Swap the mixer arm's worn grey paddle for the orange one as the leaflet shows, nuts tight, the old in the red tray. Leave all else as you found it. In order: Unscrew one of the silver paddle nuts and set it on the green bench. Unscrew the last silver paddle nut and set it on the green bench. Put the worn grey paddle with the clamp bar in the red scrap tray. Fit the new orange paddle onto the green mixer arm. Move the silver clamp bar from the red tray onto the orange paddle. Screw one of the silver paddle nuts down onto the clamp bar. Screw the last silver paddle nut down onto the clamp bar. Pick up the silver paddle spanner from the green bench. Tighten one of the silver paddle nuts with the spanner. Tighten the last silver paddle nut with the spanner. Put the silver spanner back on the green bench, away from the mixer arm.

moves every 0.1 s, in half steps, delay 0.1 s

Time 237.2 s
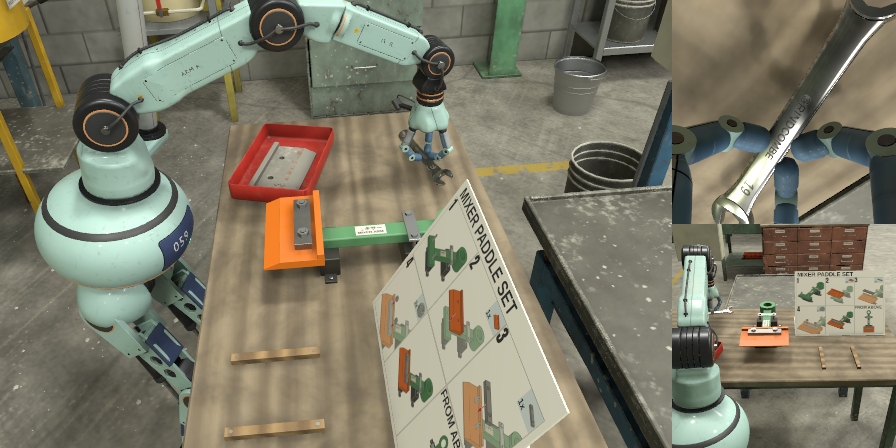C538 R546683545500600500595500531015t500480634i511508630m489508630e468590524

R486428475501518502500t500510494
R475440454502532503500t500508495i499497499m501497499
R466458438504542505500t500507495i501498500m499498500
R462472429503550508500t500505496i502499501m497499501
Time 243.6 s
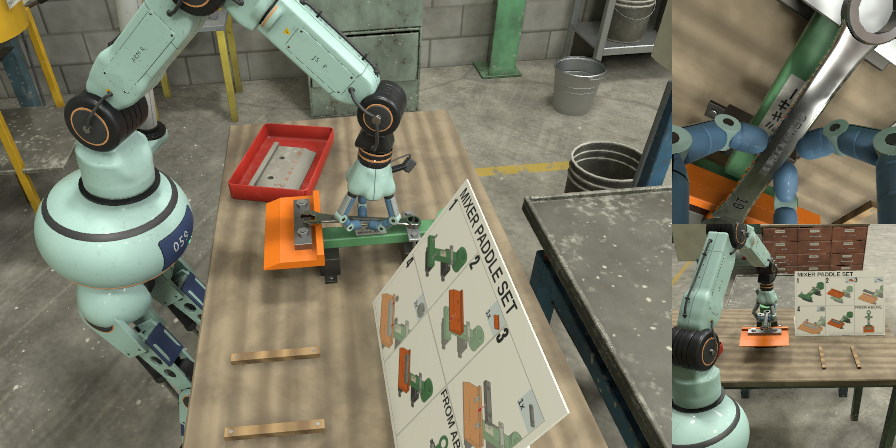C538 R506673469485599500507501400022t500479632i514510630m485510630e447561489

hold
R500492500
R498482501
R498466501500498500500t500507496
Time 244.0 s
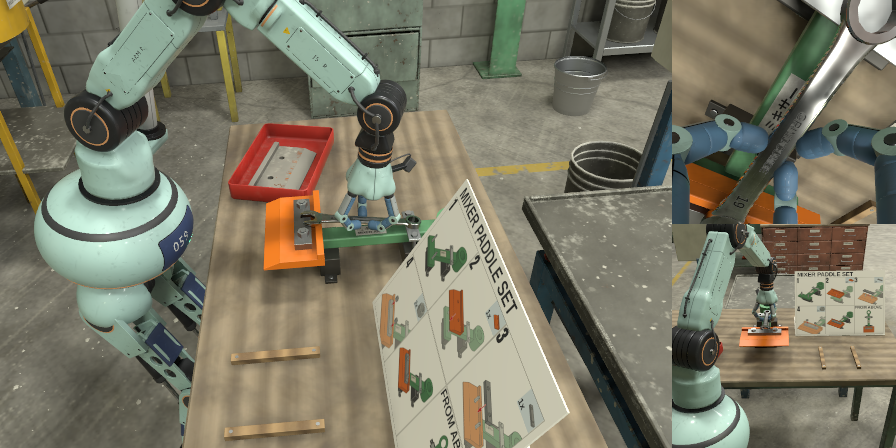C538 R506673469485599500507501400021t500479632i514510631m485510631e447561489

R496454505500494500500t500506496i497496497m503497497
R491462514500480497500
R484480525504464495500
R478492531505454494500
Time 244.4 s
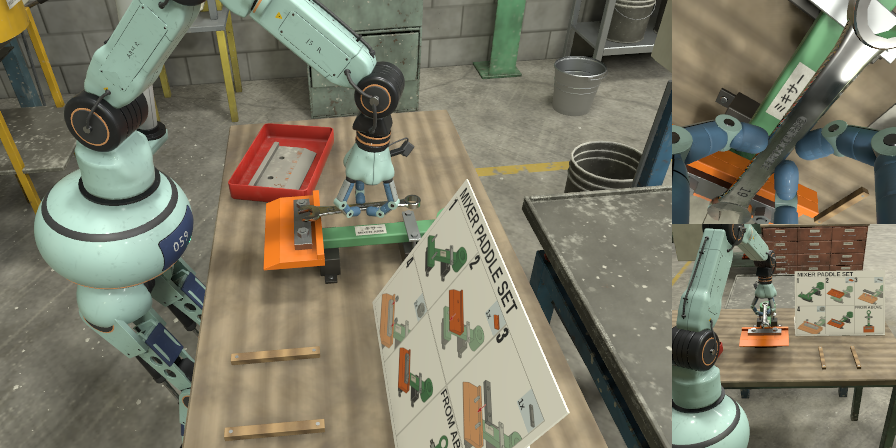C538 R505665470486599499514501401020t500479632i513510630m487510630e443557491

R478494534507448492500
R478494534507448492500
R476496535505448494500
R476496535502448493500
